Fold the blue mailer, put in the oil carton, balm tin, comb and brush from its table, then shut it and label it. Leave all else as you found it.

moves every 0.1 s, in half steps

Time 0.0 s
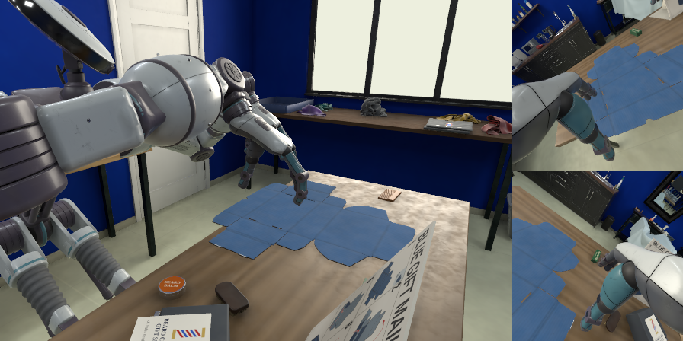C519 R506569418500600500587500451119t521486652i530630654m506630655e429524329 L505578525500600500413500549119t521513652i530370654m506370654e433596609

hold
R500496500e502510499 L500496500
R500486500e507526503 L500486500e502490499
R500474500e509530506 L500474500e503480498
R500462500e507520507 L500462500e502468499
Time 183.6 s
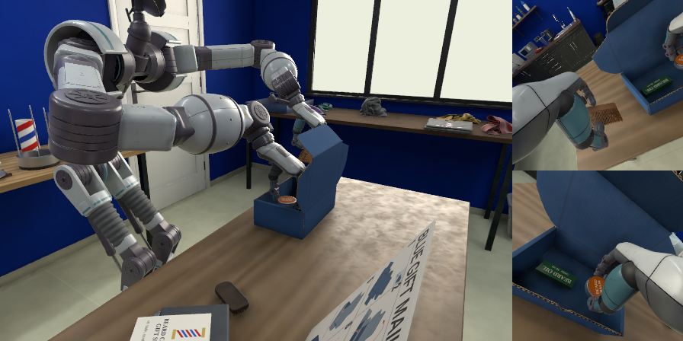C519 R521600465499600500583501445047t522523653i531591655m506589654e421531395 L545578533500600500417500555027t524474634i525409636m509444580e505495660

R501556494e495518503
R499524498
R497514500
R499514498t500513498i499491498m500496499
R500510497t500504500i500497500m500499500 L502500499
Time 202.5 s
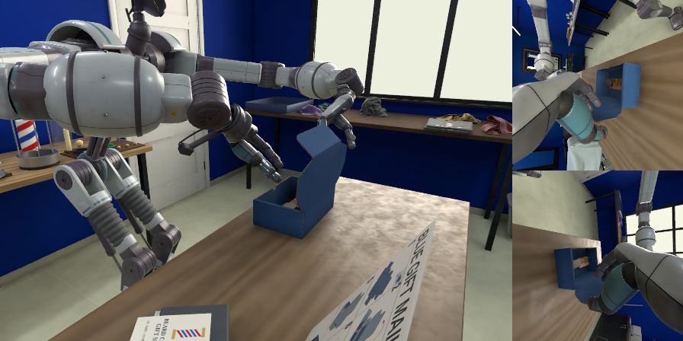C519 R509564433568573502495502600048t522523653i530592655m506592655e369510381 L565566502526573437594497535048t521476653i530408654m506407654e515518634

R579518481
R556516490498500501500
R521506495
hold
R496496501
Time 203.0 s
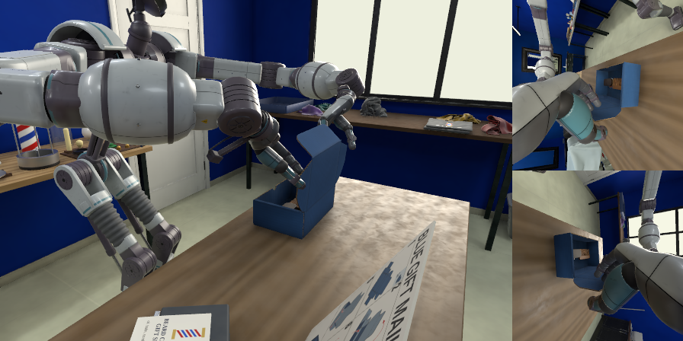C519 R520566430568574503493503600048t522523653i530592655m506592655e380512381 L565566502526573437594497535048t521476653i530408654m506407654e515518634

hold
hold
R503504500 L504504499
R503502500
L500502500
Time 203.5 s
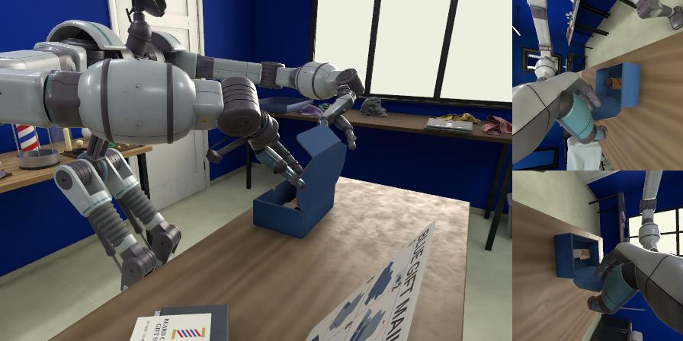C519 R521567430568574503493503600048t522523653i530592655m506592655e380512381 L566566502526573437594497535048t521476653i530408654m506407654e515518634

hold
hold
hold
R511506512 L494504485
R520510525 L485510469
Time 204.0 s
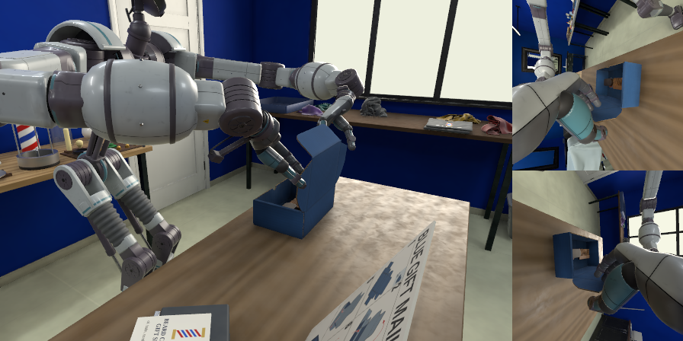C519 R522567432568573503493503600048t522523653i530592655m506592655e381513381 L564567500526573437594497535048t521476653i530408654m506407654e515519633

R526512530 L482514461
R524512527500502500500t500502500i500498500m500498500 L485512464500496500500t500498500i500501500m500501500
R512508524499514498500 L485508482499486498500
R497504517499528498500t500507499i500496499m500497499 L485502496499474498500t501493500i500504500m500502500e488512535
R490500514499532496500t501511499i500494499m500497499e478476496 L482498503496468498500t501487498i500507499m500504499
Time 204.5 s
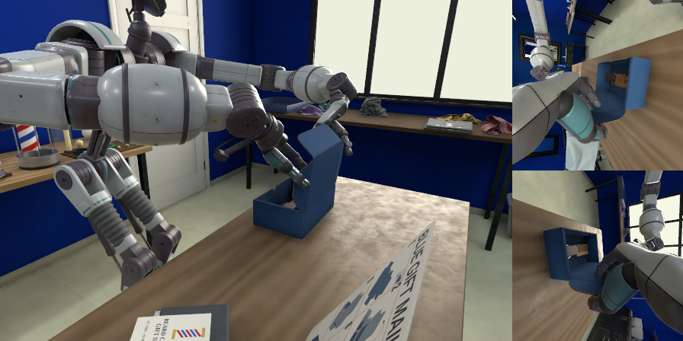C519 R525570437568573493506504600044t521525653i530589654m506591655e385513382 L561569494535573441588496547045t521474653i530410654m506408654e515521633

R492500516499532496500e483474497 L484500502496466498500t501484498i500508499
R495502513500534497500m500496499 L486502500496466498500t500489498i500505499
R496504512500534497500t500504500 L486502498496466498500t500494499m500504500
R495506513500532497500t500502500 L485504496497468500500t500498500m500502500
R495502518502532499500t500498500i500502500m500500501 L483502493500468500500t500504501i500497501m500500501
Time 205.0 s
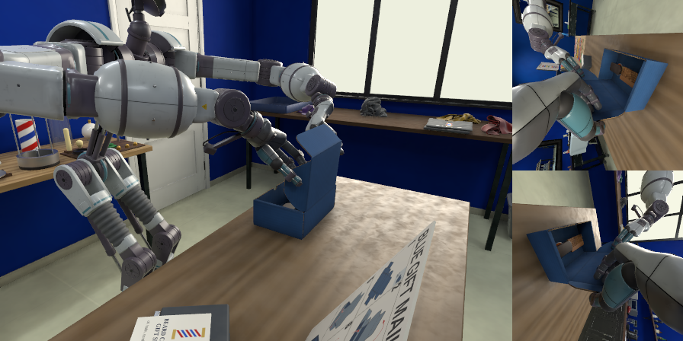C519 R523570440564572473536503593034t521532653i530585654m506587654e382508381 L558570495552571454569496572030t521465652i530417653m506413653e513516642

R498502518501534502500t500494501i500505501m500503501e511524502 L481500491501468502500t500509501i500493501m500497501e504436499
R501502519502534503500t500493501i500506501m500505501e520538503 L481500491502468503500t500510501i500492501m500495501e504436495
R503502518502534503500t501494501i500505501e523540506 L480500492502468503500t500508501e504466492
R504502519501536504500t501498500i500502500m499503501e533540509 L479502491502466503500i500498501e504506492
R507500527502540506500t502497500i500502500m499505501 L474502484505460507500t501503500i500498500m499497500e505546479
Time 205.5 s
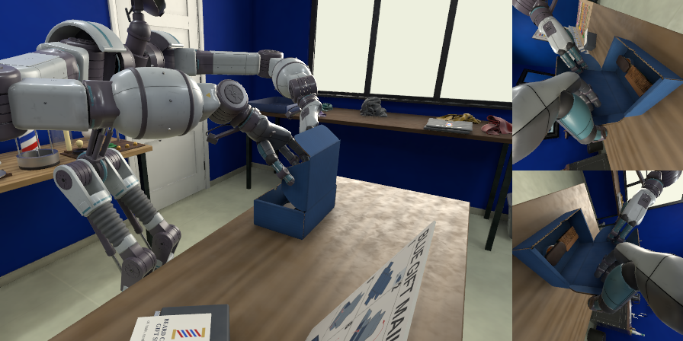C519 R523570445550574456564503577047t521523654i530591655m506590654e387517382 L553570493562574473543496590049t521478653i530408655m506408654e514506641

R510500535504546509500m499505501 L472500478506454508500e508572463
R512500538504544509500t501502499i500499500m499502500 L472500474506458508500t501497500i500501500m499500500e508572455
R510500539502528503500t500504499 L470498475502474503500t501492500i500505500m500503500e505550462
R505498538499504498500t500510499i500495499m500497499 L468496479499496498500t501487499i500508499m501504499e502522482
R492500530494474495500t501514498i500493499m501495499 L468498493497526492500t501484497i500509498m501505499e496498515
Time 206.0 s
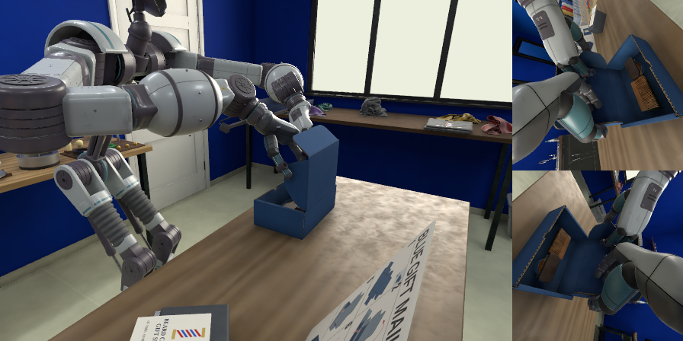C519 R525570454538577448578504563045t521525653i530589654m505592654e403522386 L545570487563577487525496597041t522473653i530414654m506410654e515520633

R485500520490460492500t501518497i499491498m501493498 L476500504496540488500t501484497i500508498m500504499e493484535
R488500511494472495500m501495499 L487498506497526492500t501486497i500507499m500505499
Rt501512498i500494499m500495500 Lt500489498i500505499m500504499
Rt501509499i500495500m500496500 L502502499500502500500t500491499i500505500m500505500
Rt501508499i500495500m500496500 Lt500493499i500504500m500504500
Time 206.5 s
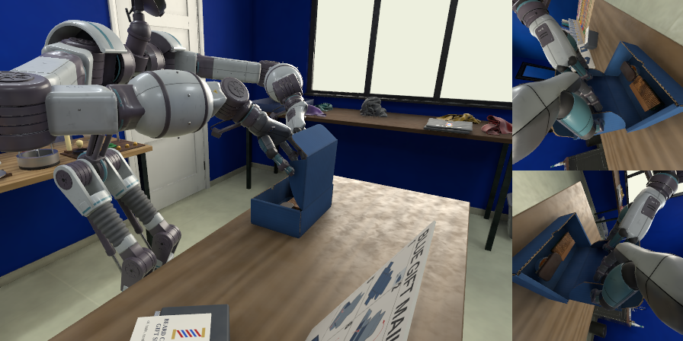C519 R523570456549573453566504575020t522541651i530578653m506584653e397521385 L543570488564573476540496592018t522458651i530423652m506417653e514517637

Rt500507499i500495500m500496500 Lt501494499i500504500m500504500
Rt500507498i500495499m500495499 Lt501494499i500504500m500504500
Rt500506499m500496500 Lt500496499
Rt499490503i500507502m500501501 Lt499511503i500493502m500499502
Rt499486504 Lt499514503
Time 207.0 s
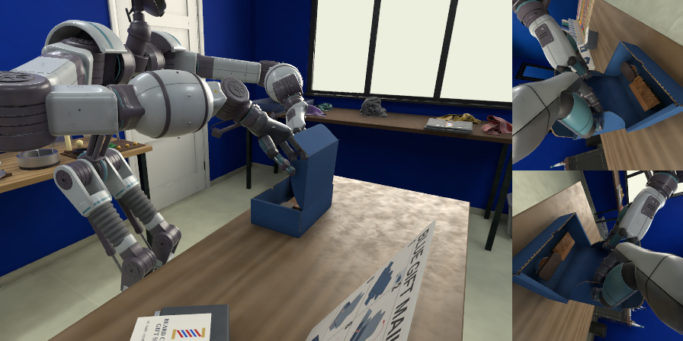C519 R523570456549573453566504575017t522540652i530577653m506580653e397521385 L543570488563573476540496592018t522460652i530424654m506420654e514517637

Rt499485503 Lt499514503m500498501
Rt499492502m500501501 Lt500508502
Rt500500501 Lt500501501m500501500
R481500494499488498500t500506499m500501500 L495500518499512498500t501494499
R455500488497472492500t501512498i500498500m500499500 L492500545495528493500t501488497i500503499m500502499e484460560
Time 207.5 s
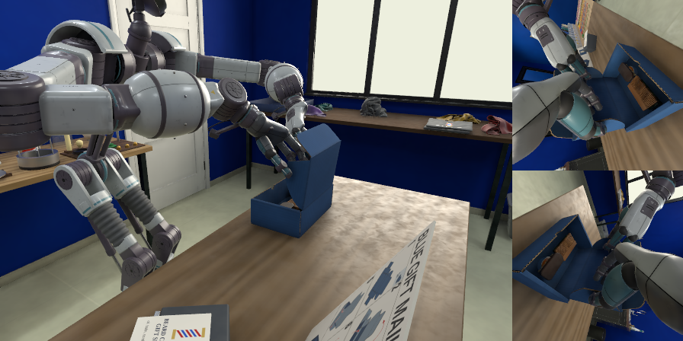C519 R521570456552573455562504579030t521532654i530581654m506582654e395520384 L542570490563573471546496589029t521469654i530419654m506420655e514517639

R437496483496462488500t501515496i500495499m500498499 L489496564491536491500t501484497i500506499m500503499
R435490477506472491500t501516496i500492498m500496499 L496488567488526504500t501483496i500509498m500504498
R449486465522492497500t501512497i500493498 L511484561487510519500t501486496
R462482456538510502500t501505498i500498499m500499499 L526482555486490536500t501494498i500502499m500501499
R470480450550524509500t500492501i500506501m500505500 L532480549487476548500t500508501i500493501m500495501e477506543
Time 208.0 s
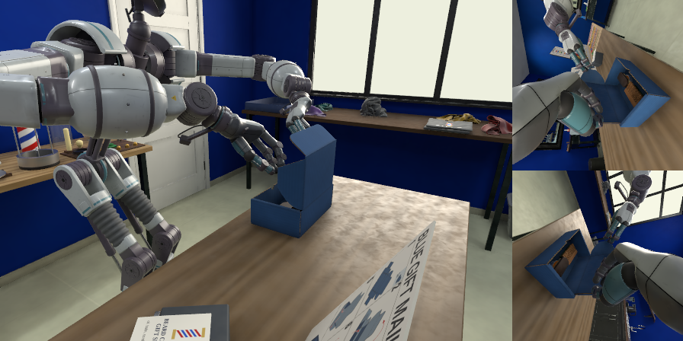C519 R507567448559576474554486583007t523548650i530574653m506578653e368514381 L543566506548577457553514584004t523450649i530428652m506423653e506511658

R474476452554532511500t499481503i500513502m500509501 L534476545488468552500t499520504i500485502m500489502e481500533
R475474454552534512500t499480503i500514502m500510501 L532474541488466552500t499521504i500485502m500489502e481502533
R481480459552532512500i500509501m500506501 L527482535489466554500e486504525
R490486465554532511500 L528486522488468552500e492502513
R506496467554534511500 L535494507488468552500t500502500e498504504
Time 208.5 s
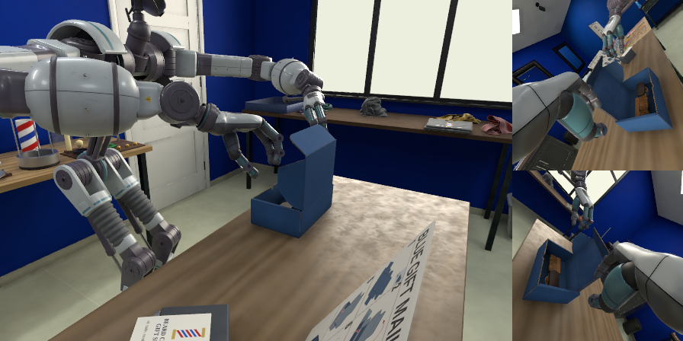C519 R502562439545589501578460547040t521528653i530588655m506589654e354509382 L550561515519589459511540591040t522472654i530412655m506412655e502511665

R522500465552534512500 L541500496488466552500e506506488
R534502461552532512500 L548504486488466552500e512506479
R540502460552532512500 L552504480488466552500e517502471
R546506465550532512500 L552506473488468550500e519504465
R556508473546530509500 L548506461488470545500e524502454
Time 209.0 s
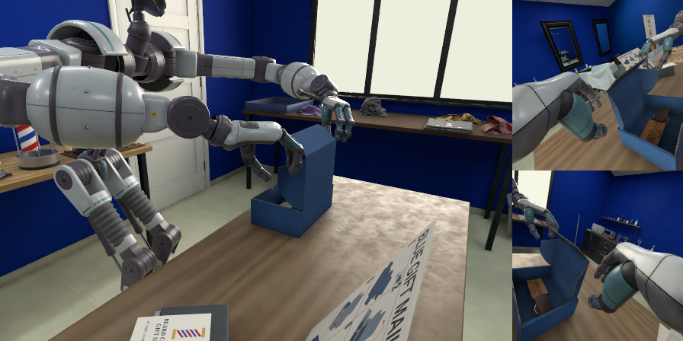C519 R512563431539586532591459500041t521527653i530589655m506589654e357511381 L562562509488586451462542583040t522472653i530411655m506412655e506513658

R572518488542528507500 L541520440490472541500
R590526503539526507500 L532528414492474537500
R576524508528518505500 L520524425494482526500
R537512504 L511512463497490510500
L499500496
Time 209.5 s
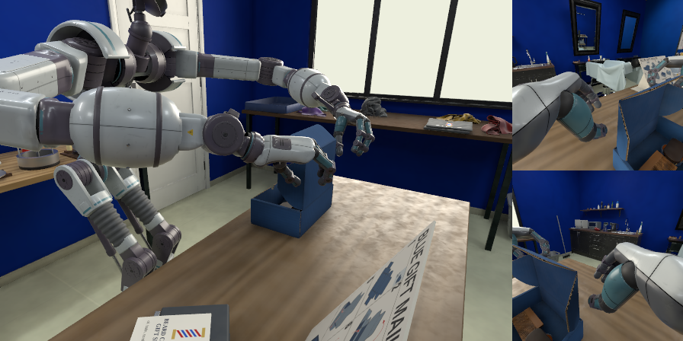C519 R529567431541579546591467476041t521527653i530589655m506589654e373519381 L568567494476579444440533573041t522472653i530411655m506412655e513514643

R493494505
hold
R502504499500502500500 L500502497500500500500
R500504503 L498506497
R482504527 L468506500500502500500
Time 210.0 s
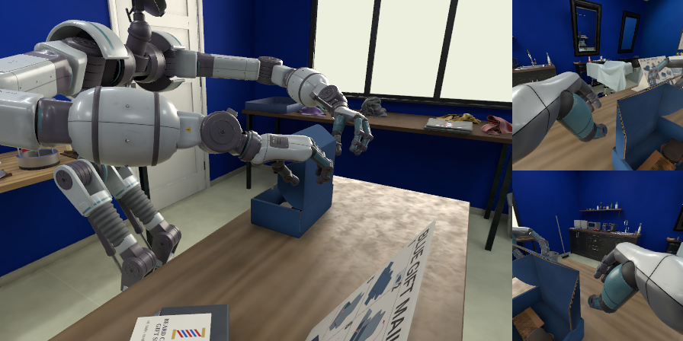C519 R528567432542579545591466475041t521527653i530589655m506589654e372519381 L566567494476579443440534572041t522472653i530411655m506412655e513513644

R470504551500502500500 L443504503500504500500
R475504554e494508502 L444500497e498472511
R492500545e508506501 L459500487
R509502538 L471502476
R511508534 L474506477
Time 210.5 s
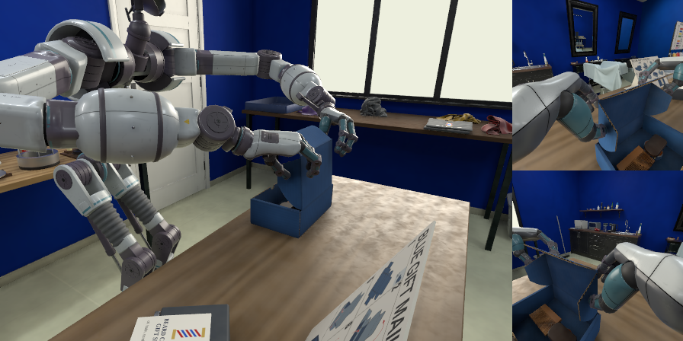C519 R524568445542579545591466475041t521527653i530589655m506589654e372522382 L554567491476579444441534573041t521473653i530411655m506412655e512507645

R497510527 L475510493
R479516522 L471518511
R467526523 L467526523
R466534524 L464534523
R469542522t502500500 L469540519
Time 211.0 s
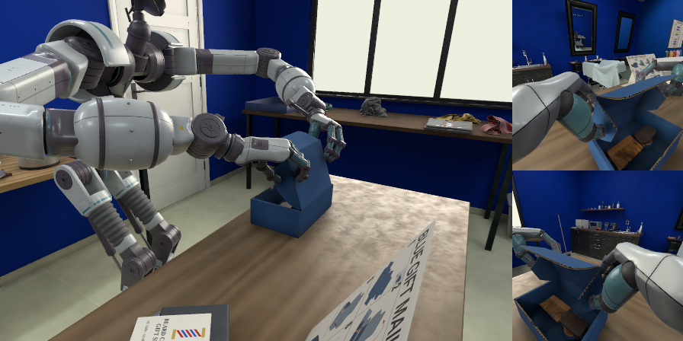C519 R518574451542579545591466475041t521527653i530589655m506589654e369525382 L545574495476579444441534573041t521473653i530411655m506412655e511505648

R474546518 L473546517t501500499
R478546513 L479546515
R484544511 L484544511
R489538508 L489536508t501500500
R492530506 L492528506
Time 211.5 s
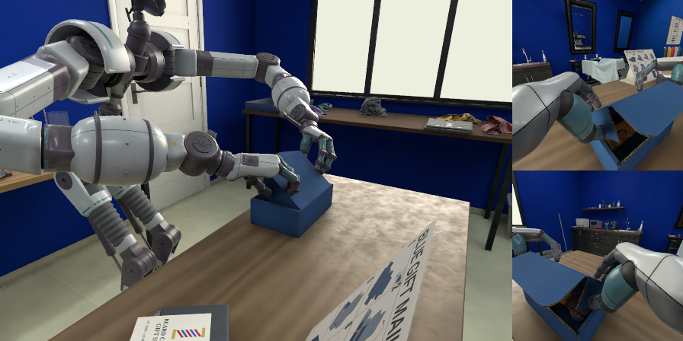C519 R513585454542579545590466475043t521526653i530589655m506591655e366530383 L541584498476579444441534573043t521474653i530411655m506410655e510511651

L494516502t502499500
R500508503t501502501 L497508500t501499500i500501500
Rm499497500 Lt501495500i500503500m500503499
Rm499496499 Lt501494499i500504499
Rt502503500
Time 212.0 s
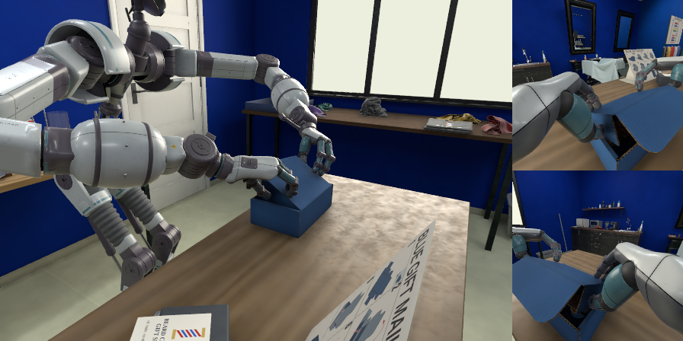C519 R512586454543579545590465475043t521526654i530589655m506591655e366531384 L540585499476579443441535573040t520472653i530414654m506409655e509512651

Rt502503499
Rm500495499 Lt501497500
Rt502503499
Rt502503499 Lt501498500i500499500
Rm500494499 Lt501499500
Lt501500501i500498501e500504500
Rt502503500 Lm500502500e498510504
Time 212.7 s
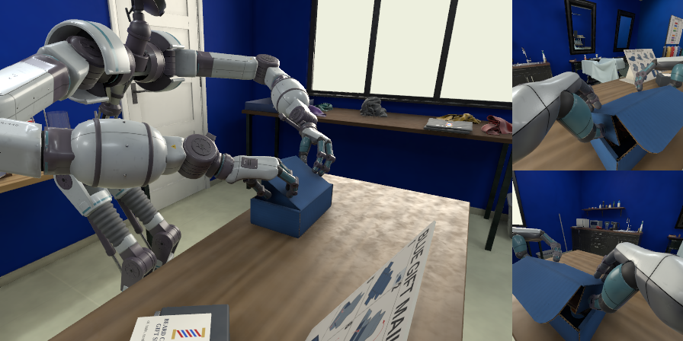C519 R512586454543579545590465475042t521527653i530589655m506590655e366531384 L540585499476579443441534573039t520471653i530414654m506410654e509513652

Rm499494499 Lt501501500e496518505
Rm499494499 Li500499500e496520505
Re506492498 Le495524506
Rt503503500m500493499 Lt502501500i500499500e493532505
Le490538510
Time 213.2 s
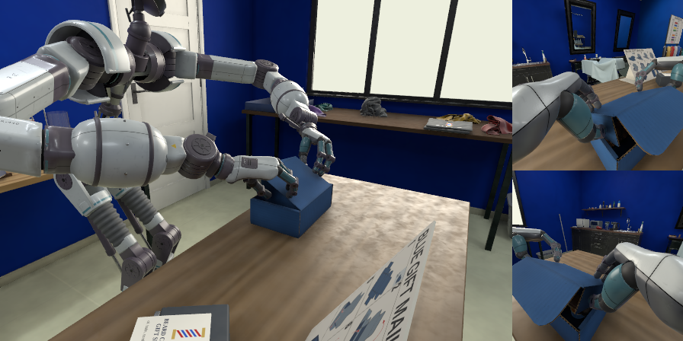C519 R512586454543579545590465475042t521527653i530589655m505589655e366530383 L540585499476579444441534573041t520473653i530413654m506410655e508519653

L500504500t502499500e489542508
Li500501500e487546509
Lt502498500e486548508
Rm500494498 Le485550506
Le485550503
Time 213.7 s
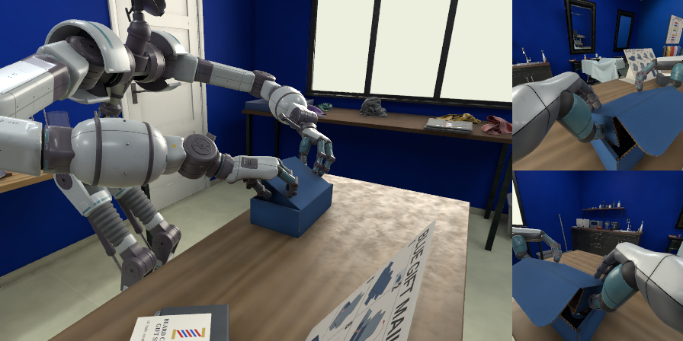C519 R512586454543579545590465475041t522527653i530589655m506589655e366530383 L541585498476579444441534573041t520473653i530413654m506410655e504531656

Rt502503499 L499504498e483552504
Lt501499500i500499500e484552502
L497504500501500502500e482552498
Lt501500500e480552497
Le479554495
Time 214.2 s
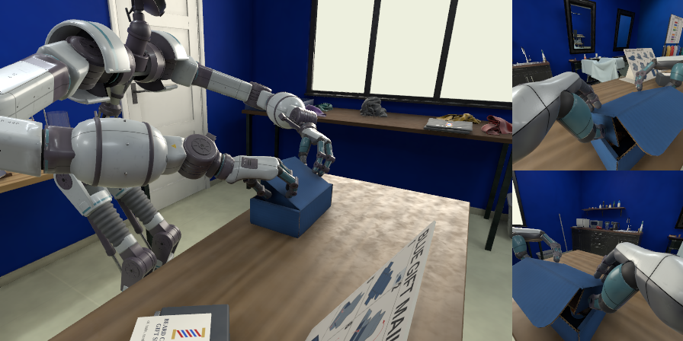C519 R512586454543579545590465475041t522527653i530589655m506588654e366530383 L540585499476579444441534573041t520473653i530412654m506409655e499545656

Lt502499500e480554492
Rt501503500 L504492509503500500500t502501500i500499500m499501499e482544498
L516464530508498501500t502509501i500490501m499492500e491506511
L508438536519494499500t501520501i500479501m500482501
L478420521537490496500t500522500i500477500m500478500
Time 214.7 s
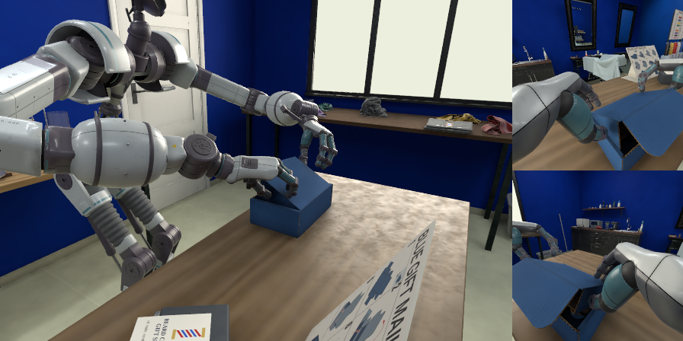C519 R512586454542579545590465475041t522527653i530589655m506588654e366530383 L542578504477583449440530574058t521481654i530403656m506402655e496549658

Rm500496499 L451426500551488496500
Rt501503500 L445436480558486496500
R500500493500500503500 L445456463559486497500t500503500
R499482474498494504500m500496499e489478495 L450480442554488501500
R497464453495490503500m500497499e481462494 L454498425548492505500e559446351
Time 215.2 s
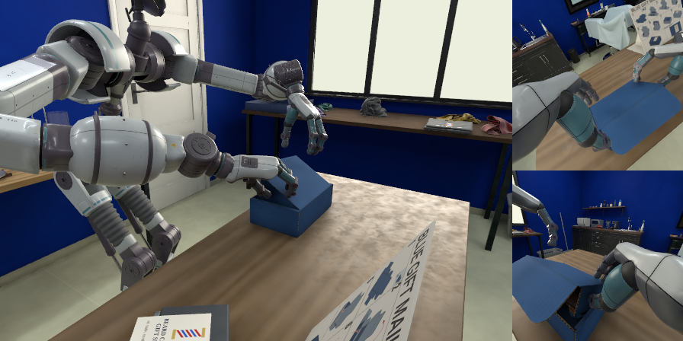C519 R512584452541580545591466477038t522529653i530589655m506586654e365528383 L529566500483598491430495572089t521497653i530387655m506387654e511532639

R501462456495486503500e491462494 L459506428538496505500
R509476471493482505500t499498500m500503501e511470495 L469504449527498503500
R518488487492478506500m500504501e527482496 L479508466518498502500
R521492492490478507500 L485508472516498501500
R521494492490478507500 L485508472514498502500
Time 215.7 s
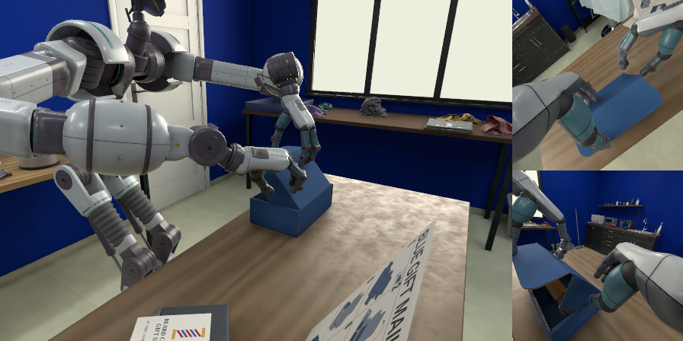C519 R514579445529584545595470495040t522528653i530589655m506588654e368521382 L522567488480597514428476565090t521497653i530387655m506387654e518525613

R522494489489474505500t500499500 L482512471511498502500
R527494486487468506500 L484520474t501500500
R535492483485462510500e563526507 L486526480
R541494486484456511500e582534513 L491524487
R548496486479448512500 L497514495
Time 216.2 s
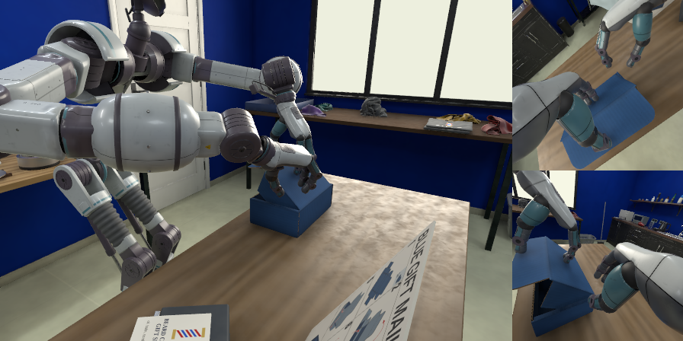C519 R521578441508591540593478529041t522527653i530589655m506589654e384526383 L518572482479596519428472563090t522497653i530387655m506387654e518526605

R559506497478444513500
R575534523478444513500 L500504500
R583564545478450513500
R571590555481462511500e637528563
R544588552486474508500e592524550
